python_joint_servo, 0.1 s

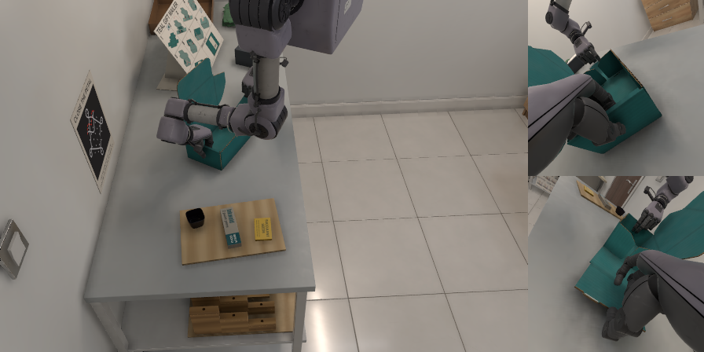R joints -2 19 72 67 -78 -106, 312 -283 23, 1 15 -99, 6 99 15, 23, tips 16 19 108, 23 72 110, 5 43 75, -11 40 66, -27 37 59. L joints -2 -11 82 32 -85 -99, 332 72 53, 0 -10 -100, 9 99 -10, 3, tips 15 -36 124, 21 -54 124, 5 -54 124, -12 -44 58, -28 -39 51. Torso joints 774. Base. Camera -337 1004 1110, 30 -62 -72, -91 -42 -2
right.servo_j([-0.041, 0.333, 1.260, 1.173, -1.368, -1.846])
right.gripper.move(0.023)
right.move_thumb(0.016, 0.019, 0.108)
right.move_index(0.023, 0.072, 0.110)
right.move_middle(0.005, 0.043, 0.075)
right.move_ring(-0.011, 0.040, 0.066)
right.move_little(-0.027, 0.037, 0.059)
left.servo_j([-0.029, -0.184, 1.436, 0.559, -1.487, -1.734])
left.gripper.move(0.003)
left.move_thumb(0.015, -0.036, 0.124)
left.move_index(0.021, -0.054, 0.124)
left.move_middle(0.005, -0.054, 0.124)
left.move_ring(-0.012, -0.044, 0.058)
left.move_little(-0.028, -0.039, 0.051)
torso.move(0.774)
base.move(0.000, 0.000, 0.000)

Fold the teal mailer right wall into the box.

right.servo_j([-0.085, 0.331, 1.377, 1.165, -1.386, -1.769])
right.gripper.move(0.007)
right.move_thumb(0.017, 0.029, 0.106)
right.move_index(0.023, 0.071, 0.109)
left.servo_j([-0.020, -0.174, 1.385, 0.577, -1.458, -1.746])
left.gripper.move(0.000)
left.move_thumb(0.021, -0.078, 0.101)
left.move_index(0.019, -0.035, 0.115)
left.move_middle(0.005, -0.036, 0.114)
left.move_little(-0.027, -0.039, 0.052)
torso.move(0.773)
